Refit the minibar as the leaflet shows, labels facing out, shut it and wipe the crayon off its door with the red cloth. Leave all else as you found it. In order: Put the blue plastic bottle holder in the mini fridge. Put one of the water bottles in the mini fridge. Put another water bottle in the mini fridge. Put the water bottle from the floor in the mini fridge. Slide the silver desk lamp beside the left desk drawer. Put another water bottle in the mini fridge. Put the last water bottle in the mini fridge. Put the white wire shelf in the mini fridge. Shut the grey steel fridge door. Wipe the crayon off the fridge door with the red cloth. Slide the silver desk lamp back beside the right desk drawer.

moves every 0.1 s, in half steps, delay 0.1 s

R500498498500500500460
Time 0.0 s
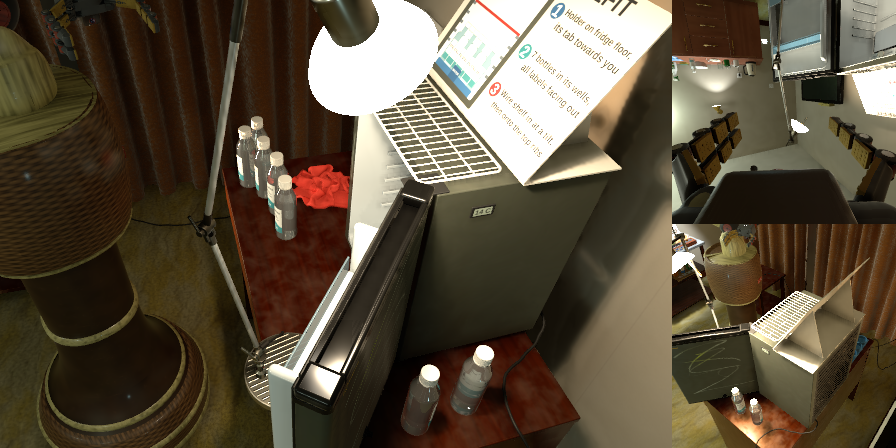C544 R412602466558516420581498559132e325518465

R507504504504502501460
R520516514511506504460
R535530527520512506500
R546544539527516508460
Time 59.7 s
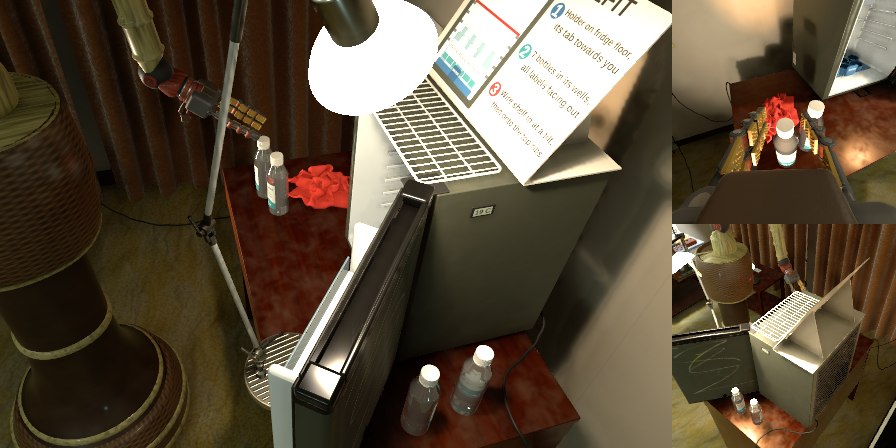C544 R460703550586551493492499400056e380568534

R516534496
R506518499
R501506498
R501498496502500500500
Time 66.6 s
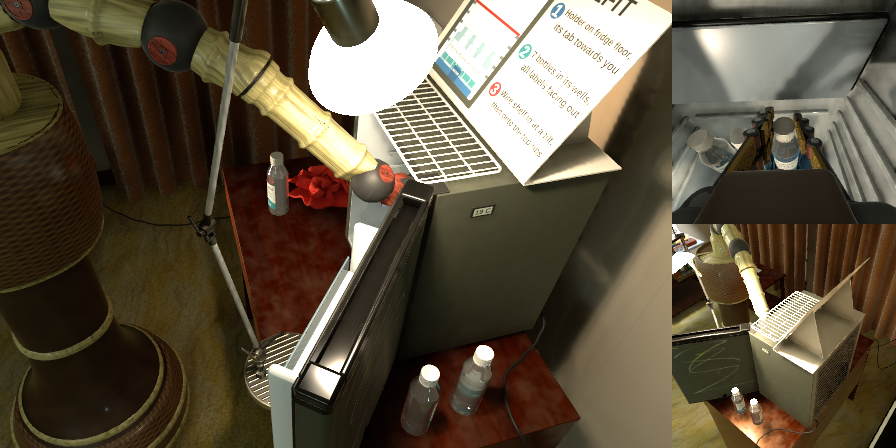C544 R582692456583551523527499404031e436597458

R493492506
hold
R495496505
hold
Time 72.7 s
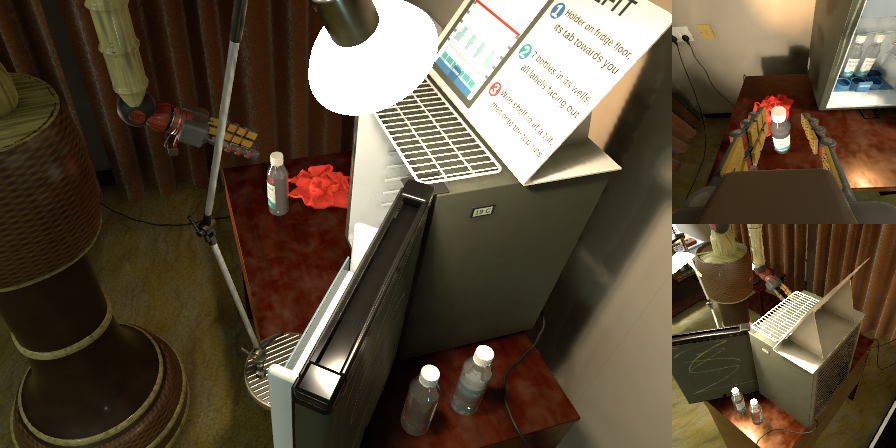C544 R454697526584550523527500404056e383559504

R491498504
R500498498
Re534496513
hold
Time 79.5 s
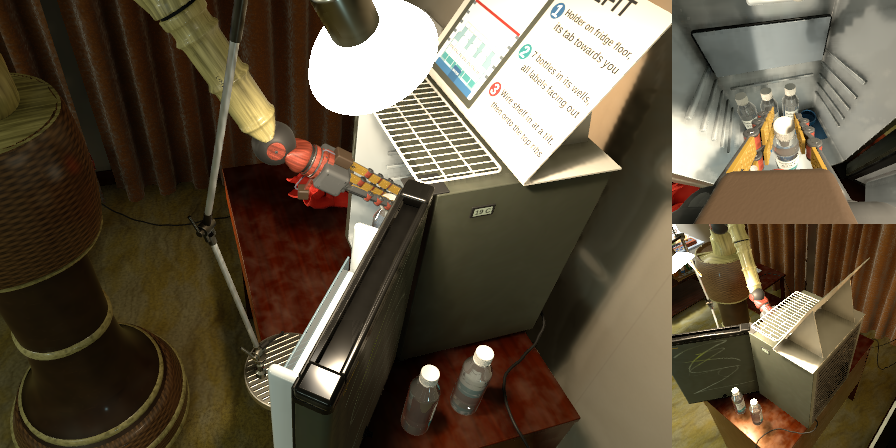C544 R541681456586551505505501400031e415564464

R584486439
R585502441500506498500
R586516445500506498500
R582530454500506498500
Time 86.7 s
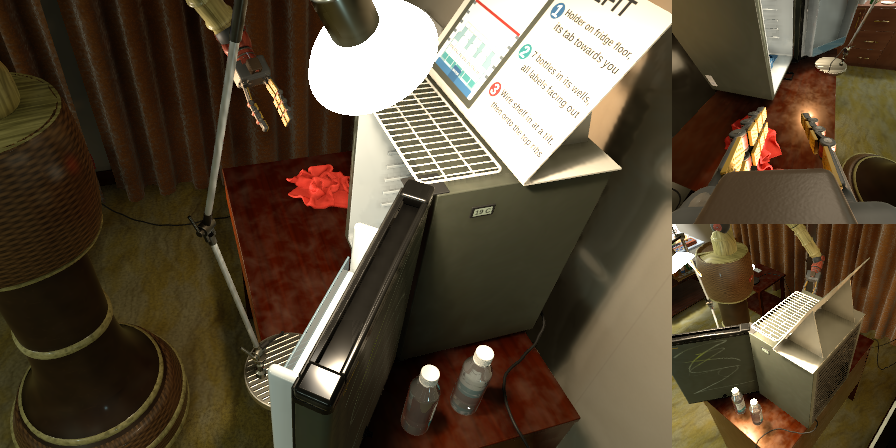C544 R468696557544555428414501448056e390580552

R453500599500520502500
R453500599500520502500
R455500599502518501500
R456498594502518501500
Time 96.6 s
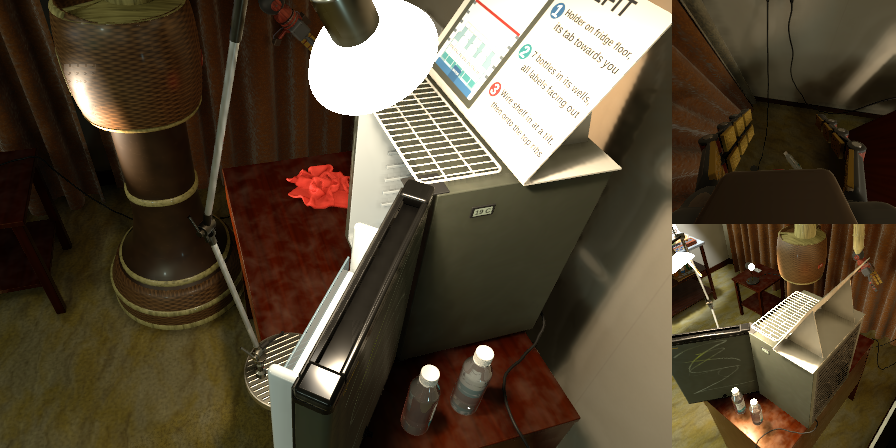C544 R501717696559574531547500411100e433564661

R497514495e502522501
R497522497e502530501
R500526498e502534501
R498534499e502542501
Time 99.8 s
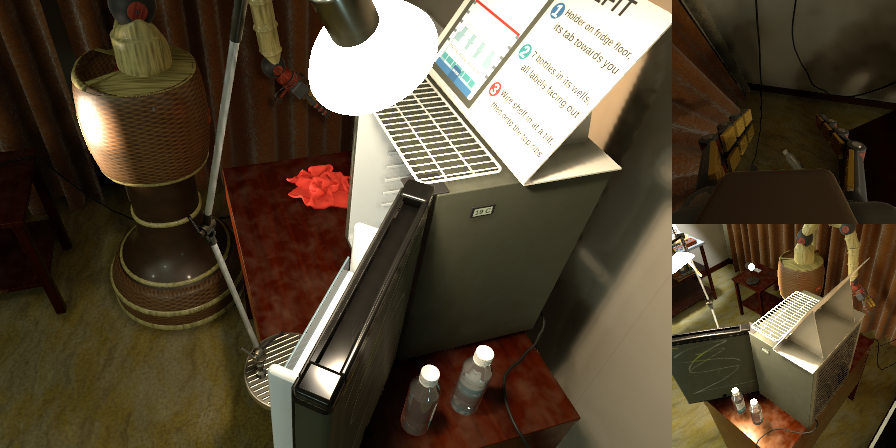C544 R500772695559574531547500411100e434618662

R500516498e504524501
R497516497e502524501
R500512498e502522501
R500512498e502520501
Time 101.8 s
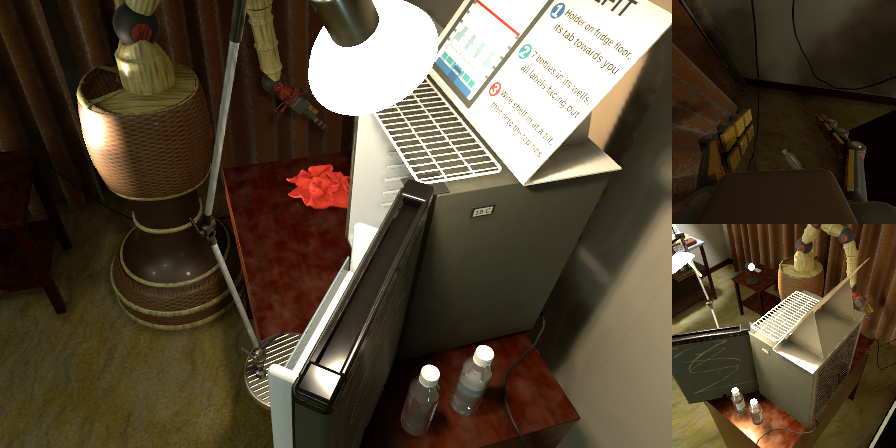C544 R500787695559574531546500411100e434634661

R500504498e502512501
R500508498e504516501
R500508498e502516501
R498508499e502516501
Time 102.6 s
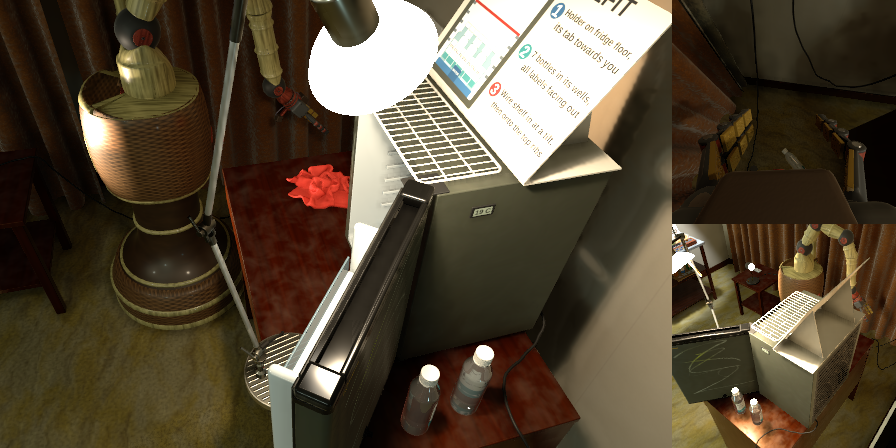C544 R500791695559574531546500411100e434638661

R500504498e502512501
R498504499e502512501
Re500510500
R500502500e502512501
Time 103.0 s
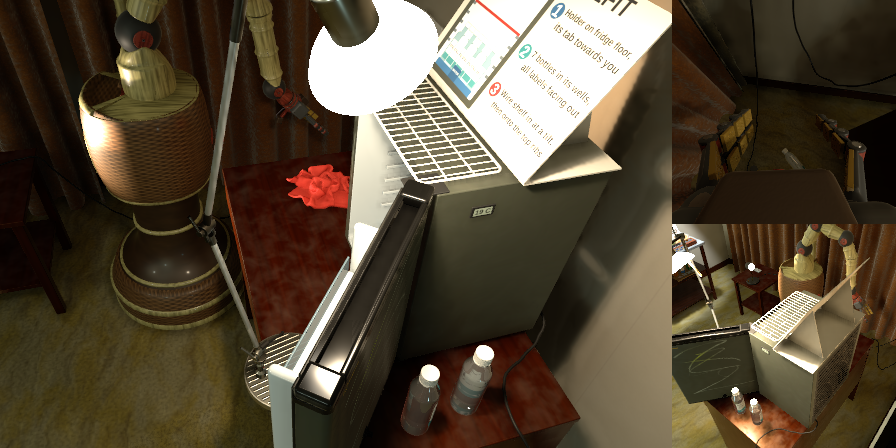C544 R500792695559574531546500411100e434639661

R500506498e505514503
Re502510501
R500502498e502510501
Re502510501
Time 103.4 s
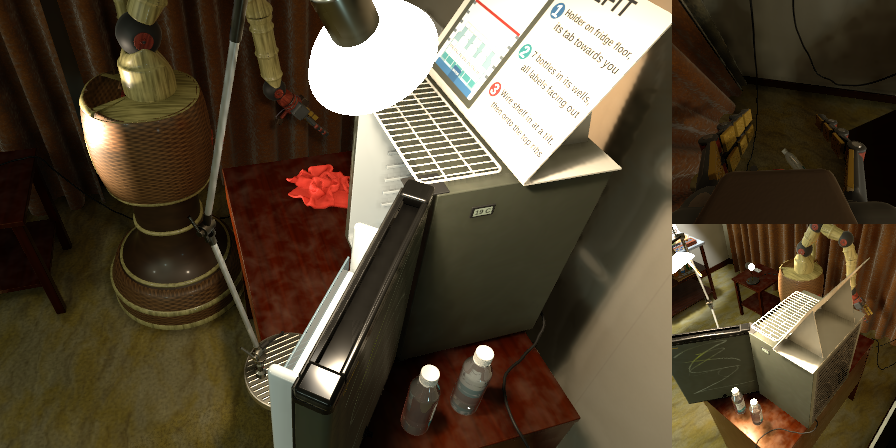C544 R500794695559574531546500411100e434641661

R498502499
Re502508501
hold
hold
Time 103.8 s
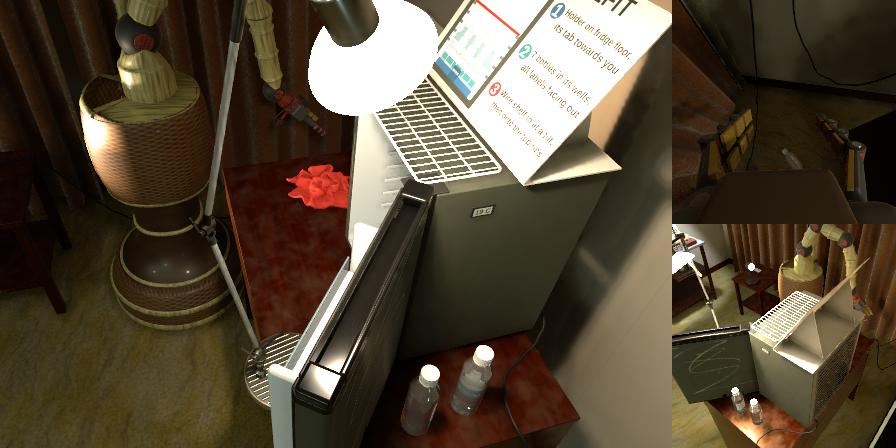C544 R500794695559574531546500411100e434642661

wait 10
R500498498
R500506498e502514501
R498520499e502528501
R498536499e502542501
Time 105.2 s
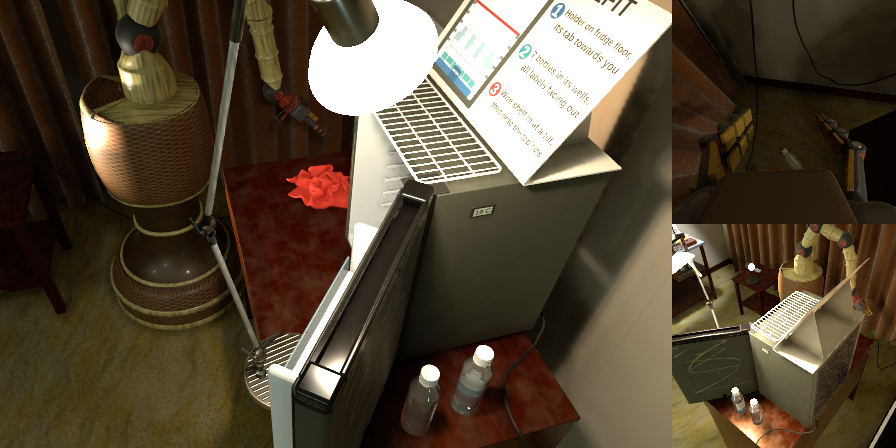C544 R500796695559574531546500411100e434642661

R498546499e505552503
R500550498e505556503
R498548499e504554501
R500544498e502552501
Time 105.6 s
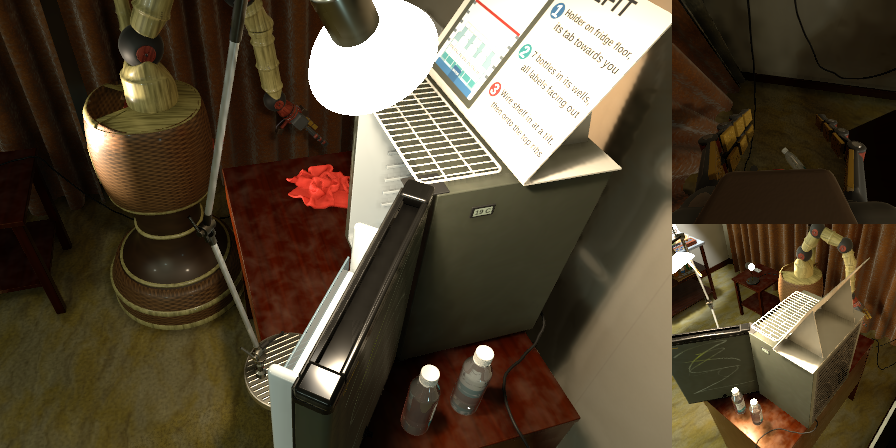C544 R500807695559574531546500411100e434654662

R498542499e502550501
R500540498e502548501
R498536499e502544501
R500532498e502540501
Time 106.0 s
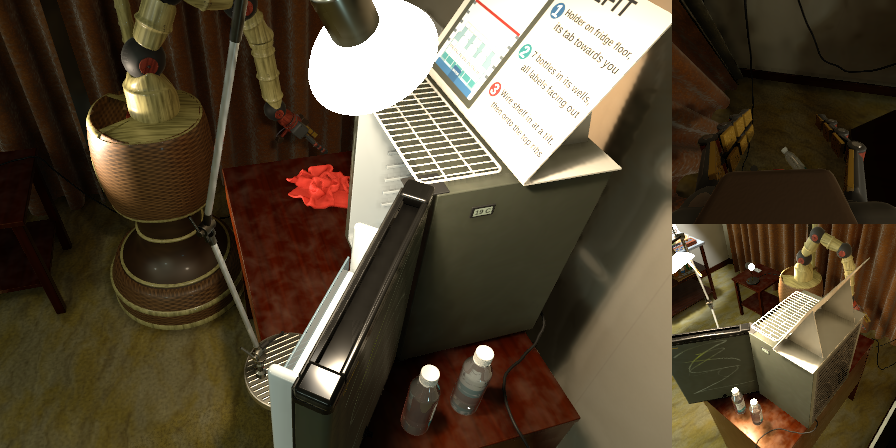C544 R500815695559574531546500411100e434661662

R500530498e502538501
R500532500e502540501
R498532500e502540501
R498530499e500538500
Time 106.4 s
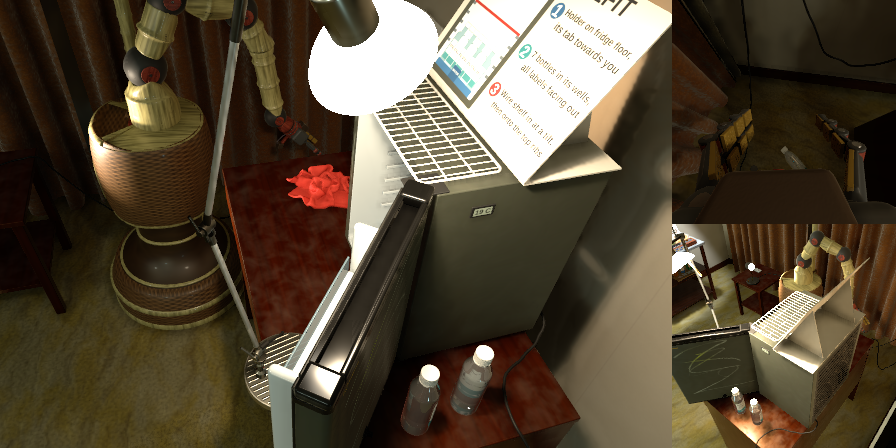C544 R500823695559574531546500411100e434669662

R500530498e502538501
R500528498e502538500
R500520500e500530500
Re498516499
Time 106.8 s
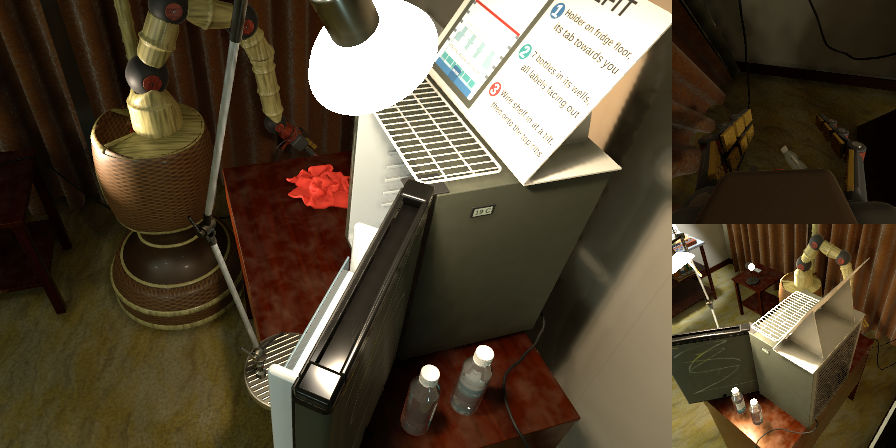C544 R500830695559574531546500411100e434677661

hold
hold
hold
hold
R497520495499496502494
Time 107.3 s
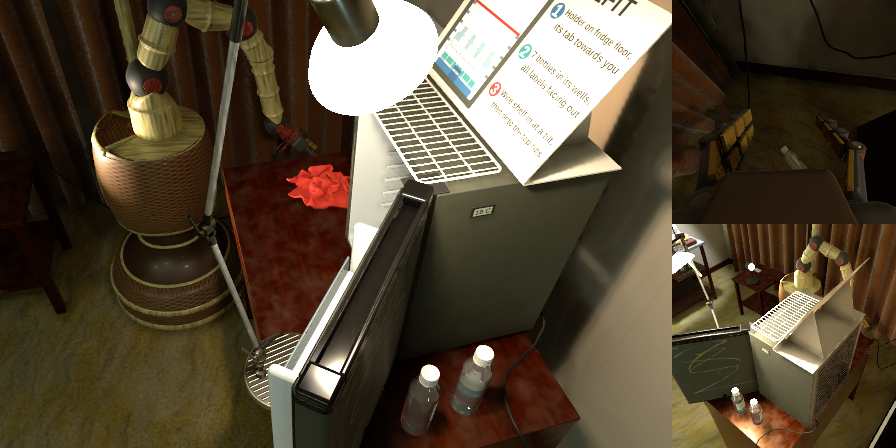C544 R500830695559574531547500411100e433677661

R493546489495490505500
R490576482492484508500
R489590480488478509500
R487602478486476511500
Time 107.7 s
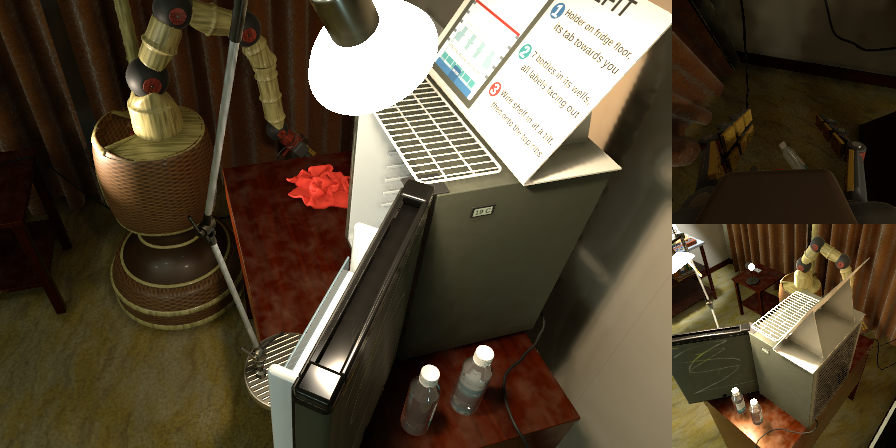C544 R499841693553578532554498416100e439687660

R485606479489476513500
R484604477489478513500
R484604477489478513500
R489602478486478511500
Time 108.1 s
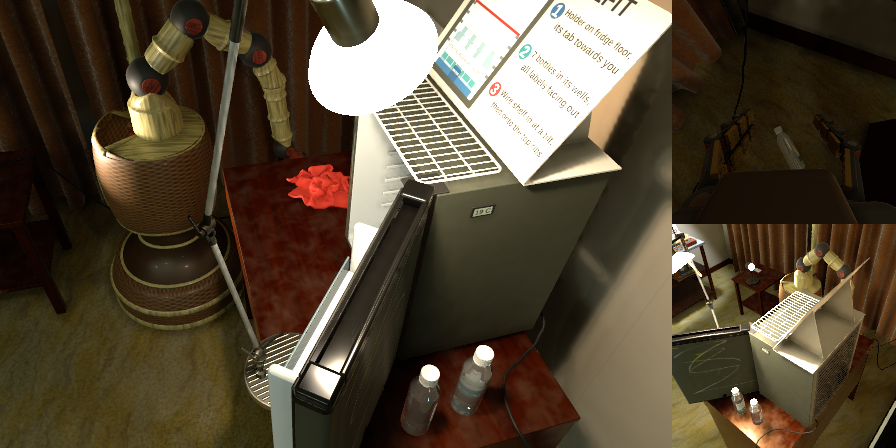C544 R496864689541585533567496426094e446704658

R488604476486478511500
R486604476488476511500
R486604476488476511500
R487604478486478511500
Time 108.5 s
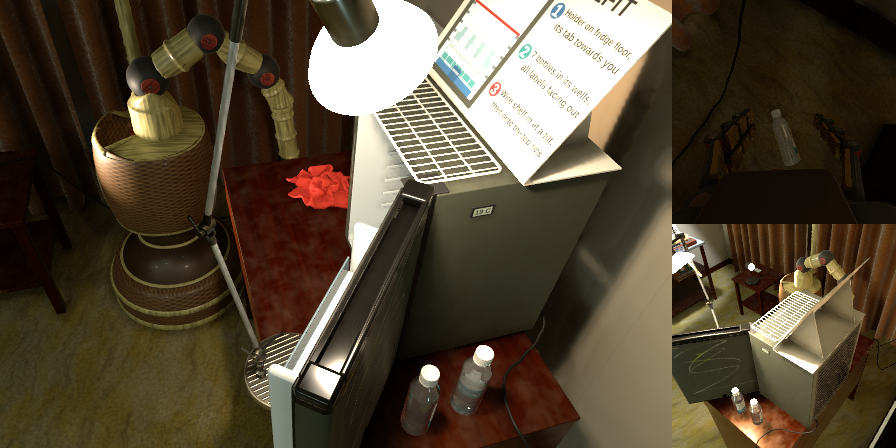C544 R494887684528591531579496439094e453723656

R487602478486478511500
R489598478488478511500
R489592480488480511500
R492574483492484508500
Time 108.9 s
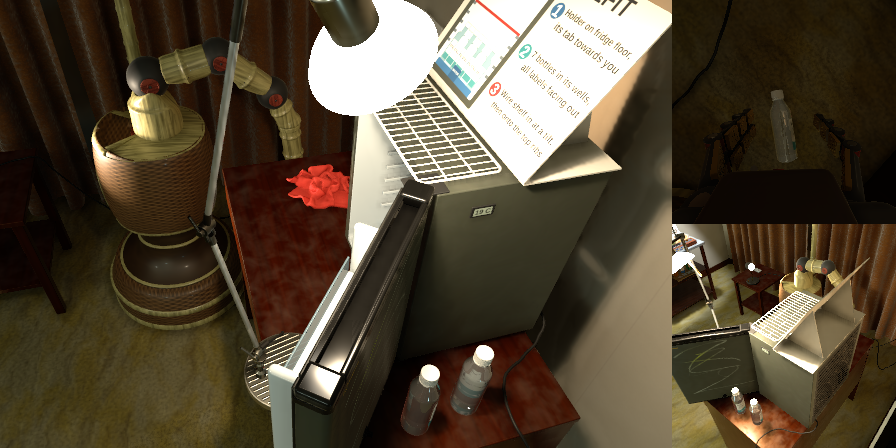C544 R491908680515595526588499453094e459741656

R493554489493488504500e502558500
R499526494496494501500
hold
hold
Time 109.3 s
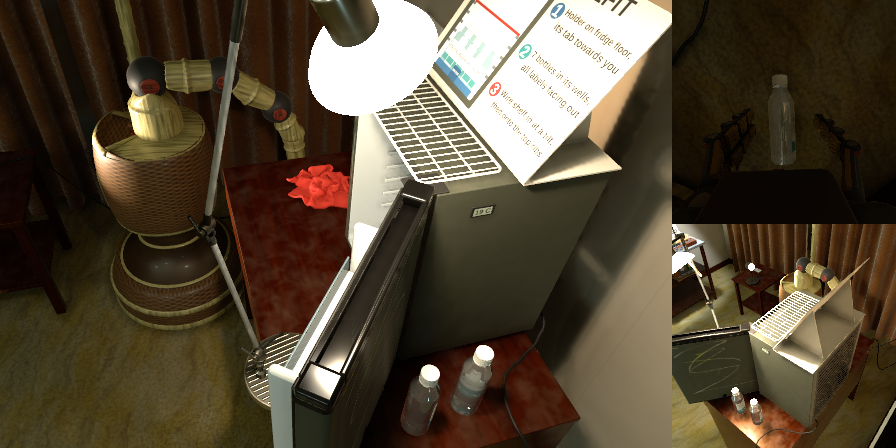C544 R490919678510597522592500460094e460749656

hold
hold
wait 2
R496496501
hold
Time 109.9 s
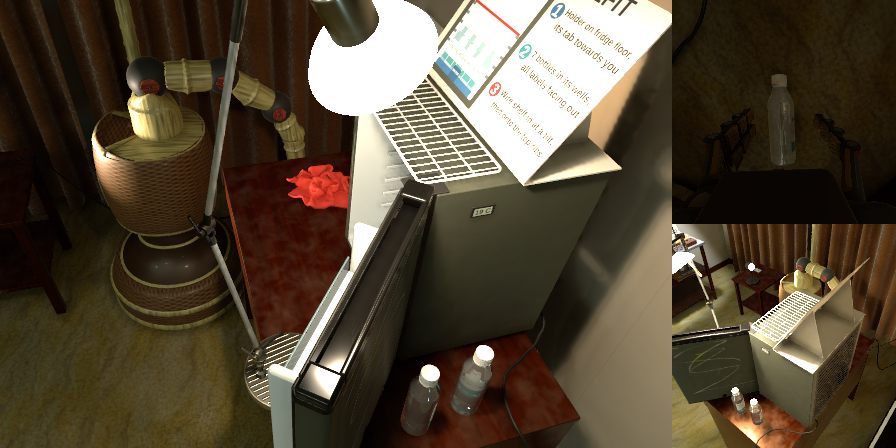C544 R490919678510597522591500460094e460749656

R498496500
hold
hold
R493514496
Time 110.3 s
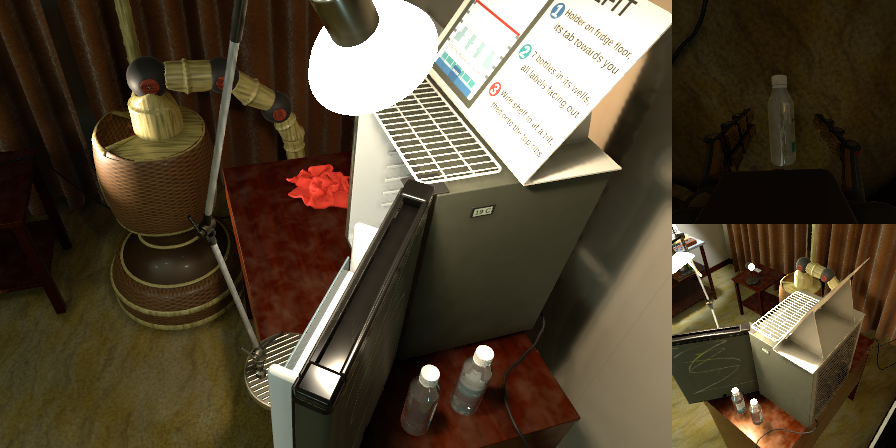C544 R490919678510597522591500460094e460749656

R490534492498500500500
R487556487
R491562488498498500500
R491562490
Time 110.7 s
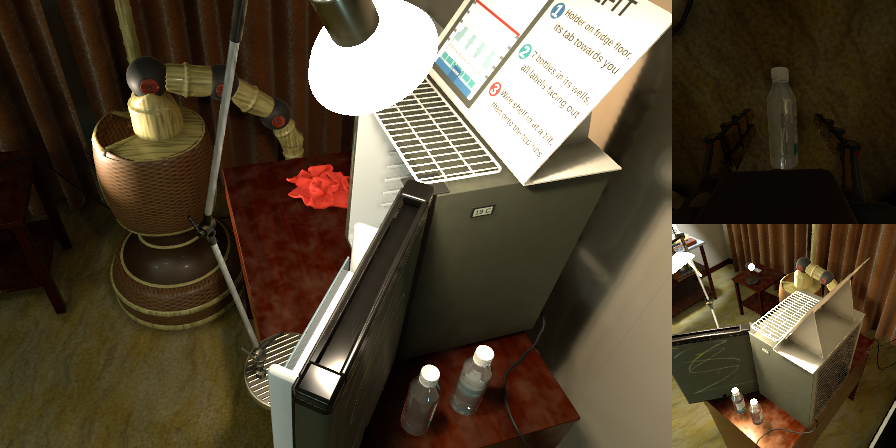C544 R488929676509597521592500460094e458759655

R497552497
R500542500e470560493
R500534500e467552491
R502518500
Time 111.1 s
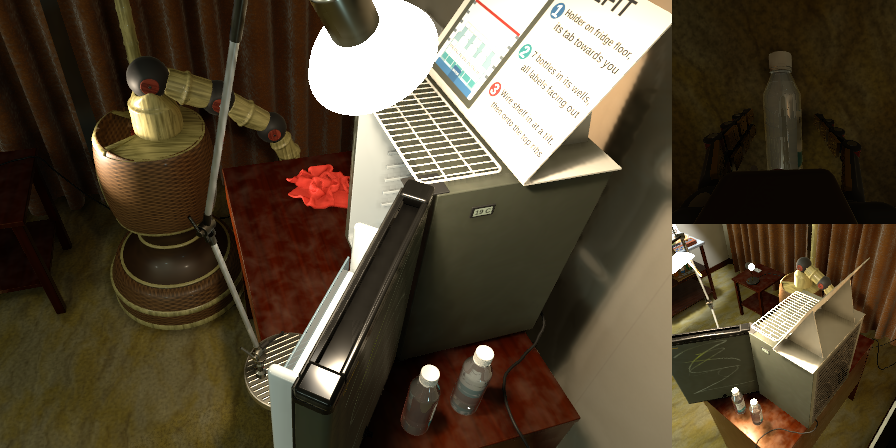C544 R487938676508598521592501461094e455768654

hold
hold
R498494499500500498460
R498496499500500498460
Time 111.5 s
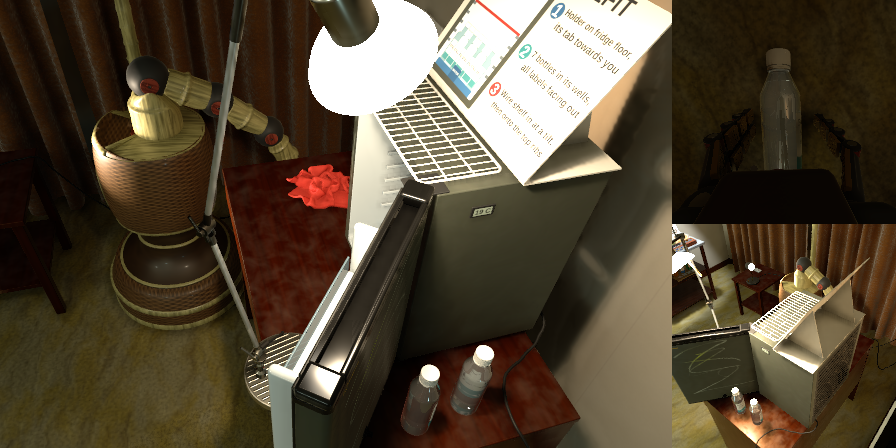C544 R488940675509597520592500460094e452772653

R498494500500500500460
hold
R496494499
R496496499502500500460
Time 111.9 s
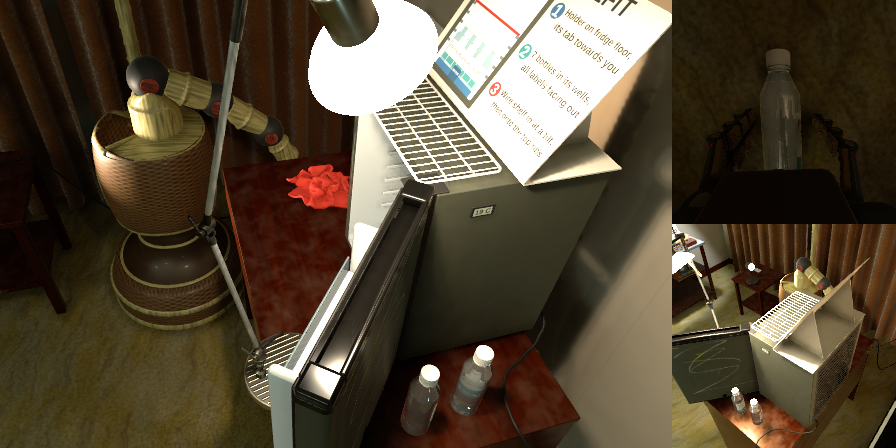C544 R488940676509598520592500460084e452772653

R498496499502500500464
hold
hold
hold
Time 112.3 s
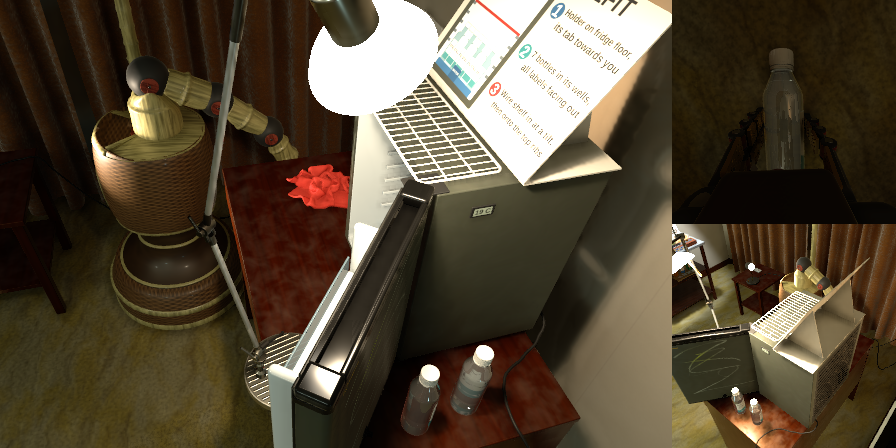C544 R488940675509597521592500461055e452772653

hold
hold
hold
R496494499500502500490
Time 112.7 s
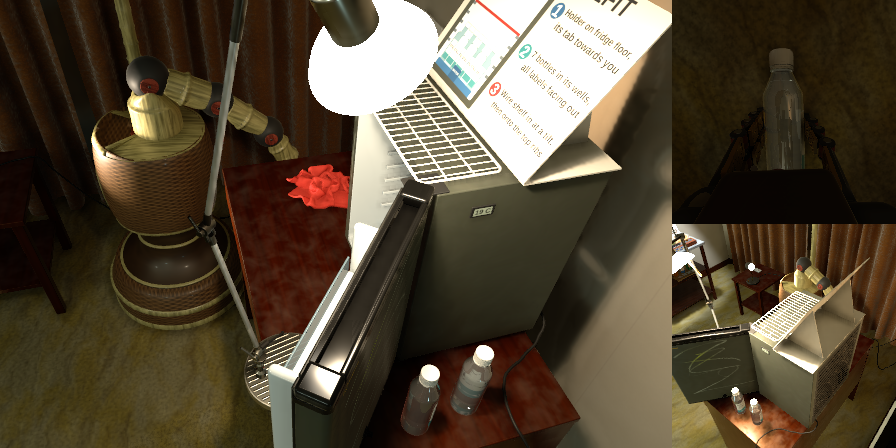C544 R488940675509597521592500461055e452772653

R496490499
R496470501500500500500
R498444500
R500416500
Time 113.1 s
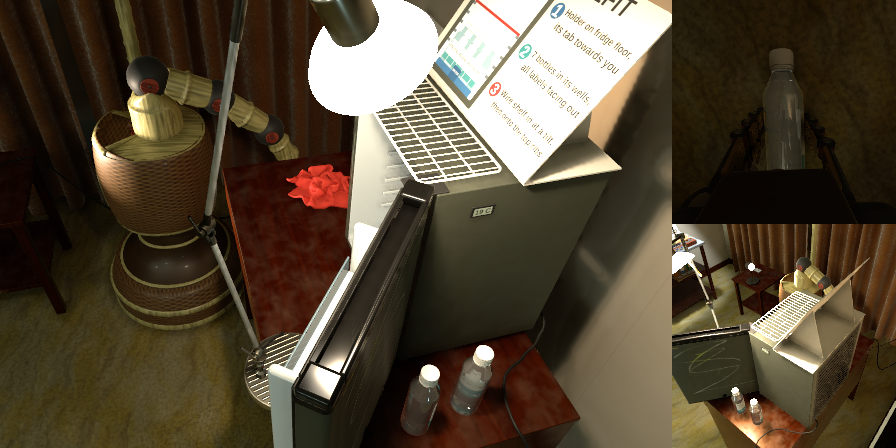C544 R488938676509597521592500460054e453771653

R493398497
R493386497
R496380499
R496382499
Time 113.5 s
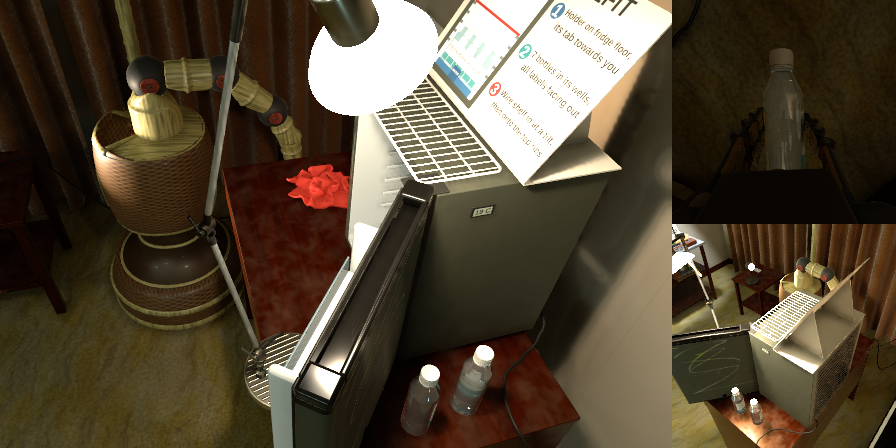C544 R488915675510597521592499460054e457745655

R496386499
R496406499
R498428499
R496458499
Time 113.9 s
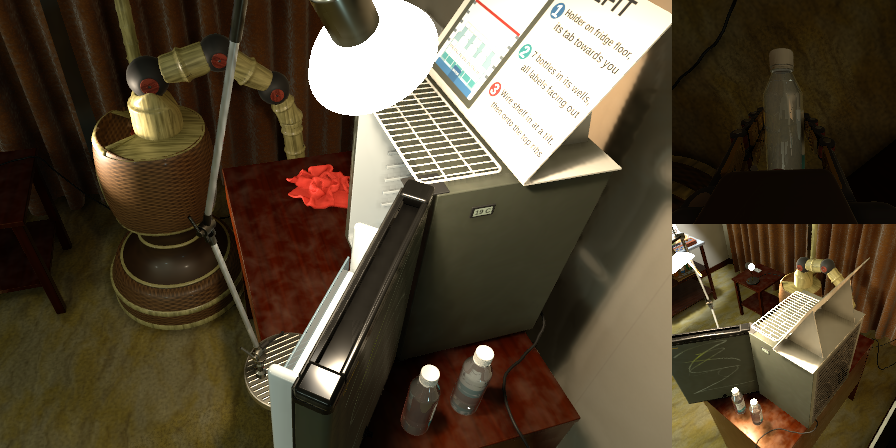C544 R488897675509597521592500460054e459727655

hold
hold
hold
hold
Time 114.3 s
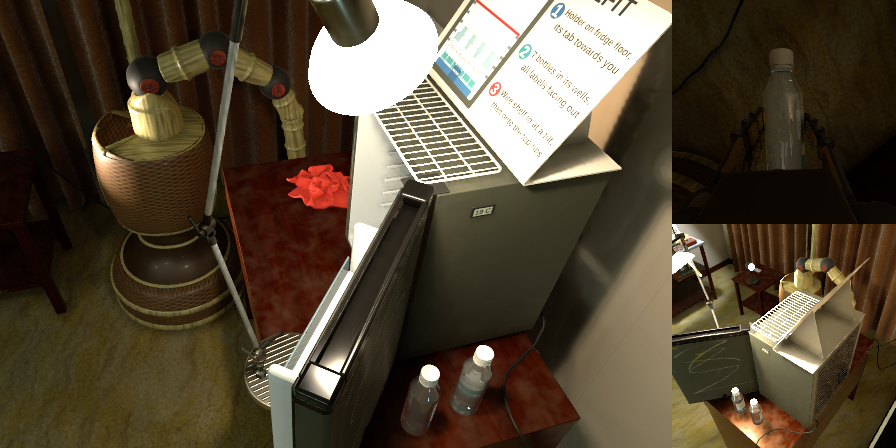C544 R487895675509597521592500460054e459725655

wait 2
R502494500
hold
R500494498
hold
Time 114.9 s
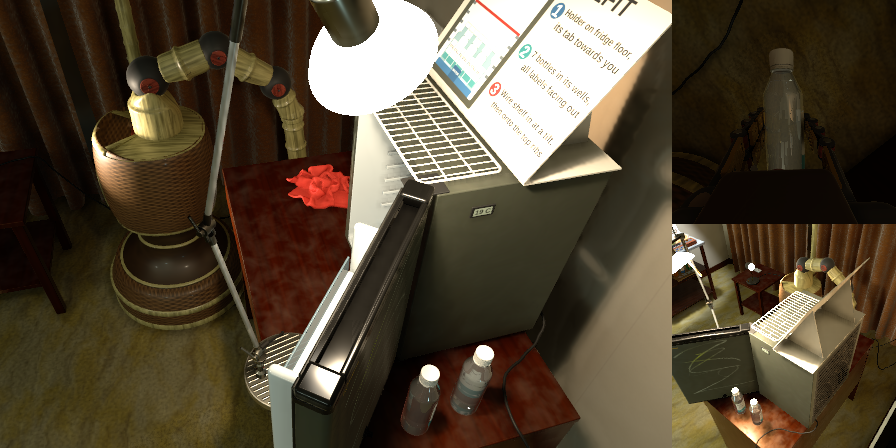C544 R488895675509597521592500460054e460725655

hold
R500492500
R498486500
R498478500e507486504
R498466499e509474504
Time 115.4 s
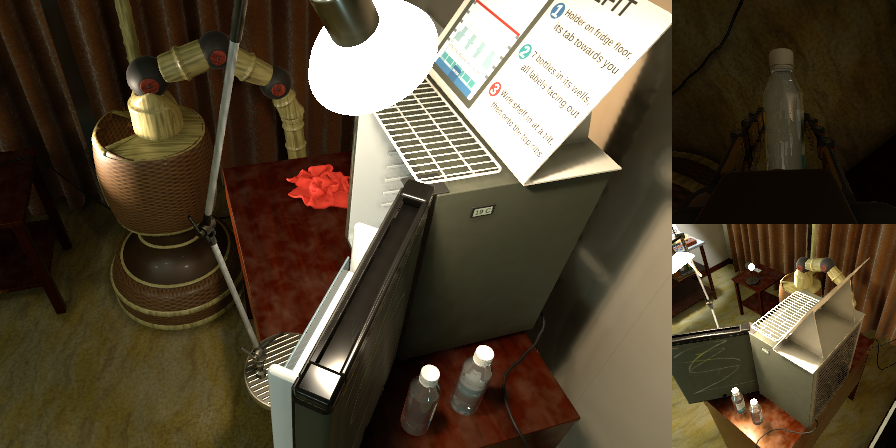C544 R488894676509597521592500460054e460723655

R500458498e509464504
R500454498e507462503
R498456499e505462503
R496458499e505464503
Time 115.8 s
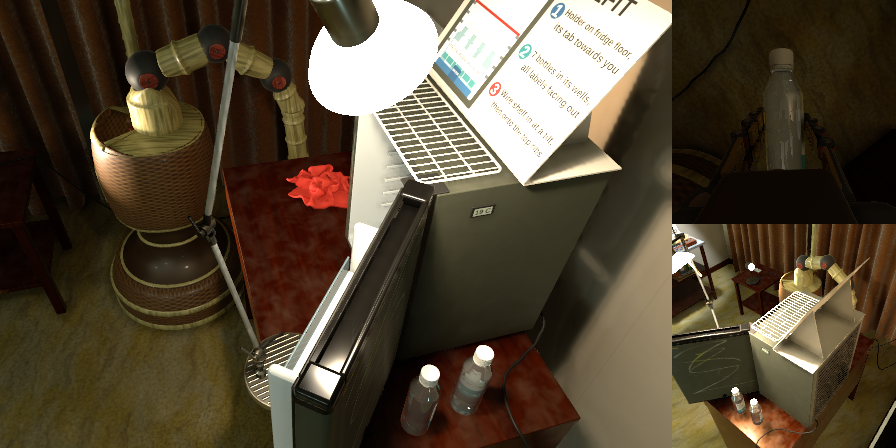C544 R488887675509597521592500460054e460715655

R498460500e505466503
R498464499e502472501
R498462499e503470503
R498462499e502472501
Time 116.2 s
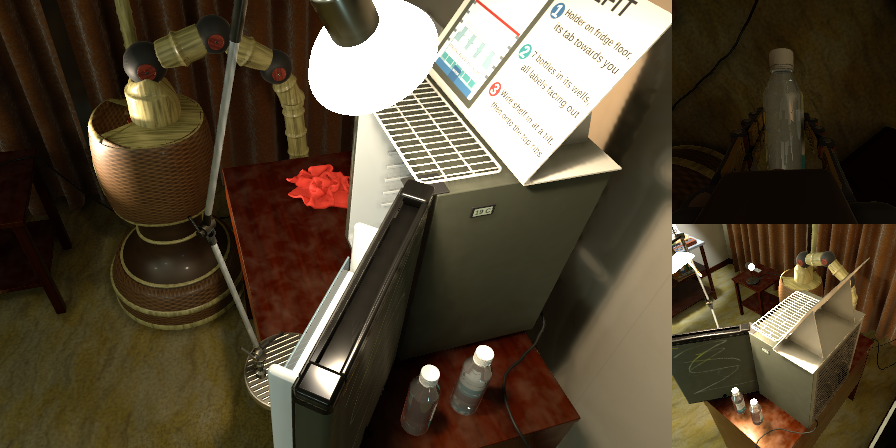C544 R488880675509597521592500460054e460708655

R500460500e505470503
R498466499e505474503
R498470499e505478503
R498472499e505480503
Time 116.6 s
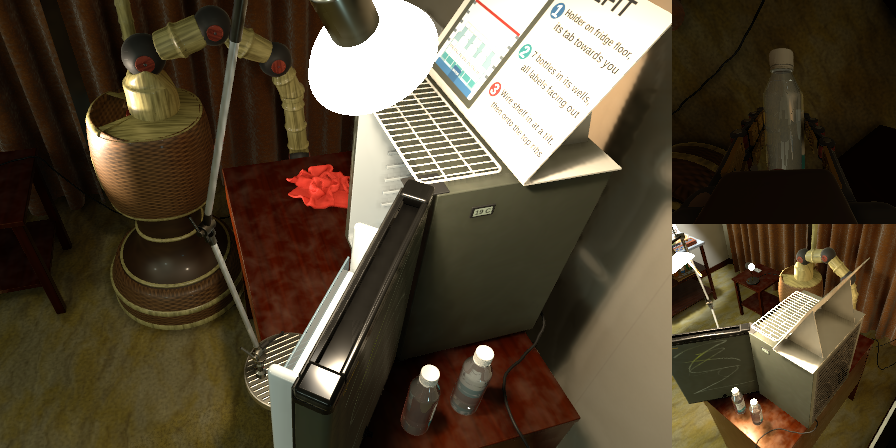C544 R488873675509597521592500460054e460702655

R498470499e505480503
R500470500e505478503
R498474499e505482503
R498478499e505486503
